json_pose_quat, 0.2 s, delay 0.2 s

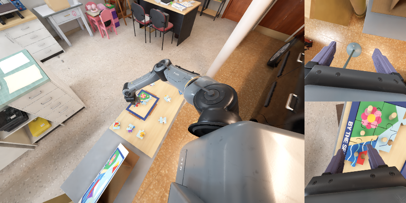R 462 -465 55, 8 -36 -93, -98 -21 0, 58. L 245 423 212, 23 12 -96, -25 -95 -18, 94. Base. Head -73 61. Camera 179 -62 903, 14 -46 -88, -96 -29 0
{"right": {"position": [0.462, -0.465, 0.055], "rotation": [0.117, 0.763, -0.618, 0.148], "gripper": 0.058}, "left": {"position": [0.245, 0.423, 0.212], "rotation": [0.078, -0.982, 0.137, -0.109], "gripper": 0.094}, "base": [0.000, 0.000, 0.000], "head": [-1.275, 1.071]}

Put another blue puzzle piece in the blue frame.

{"right": {"position": [0.448, -0.524, 0.084], "rotation": [0.113, 0.806, -0.559, 0.161]}, "left": {"position": [0.245, 0.422, 0.212]}}
